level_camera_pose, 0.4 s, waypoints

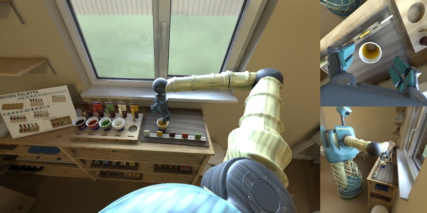R 3 584 556, 0 100 0, -60 0 80, 98. Base. Head -37 42. Camera 741, 0 67 74, 100 0 0
R501646389500600500440500580098 B500500500 E500500

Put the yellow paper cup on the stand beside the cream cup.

R504655389500600500439500579098
